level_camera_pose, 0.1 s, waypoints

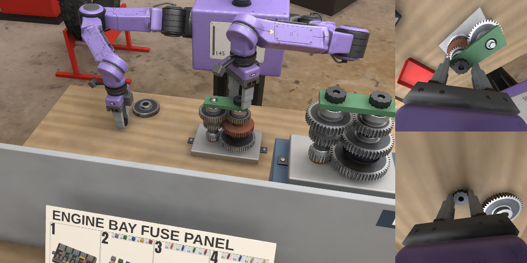R -266 848 1026, 0 100 0, 20 0 98, 34. L 112 670 904, 0 100 0, -49 0 87, 52. Base. Camera 1662, -1 66 75, 100 1 0
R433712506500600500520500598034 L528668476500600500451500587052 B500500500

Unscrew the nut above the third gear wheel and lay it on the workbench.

R434712506500600500520500598025 L528668476500600500450500587052
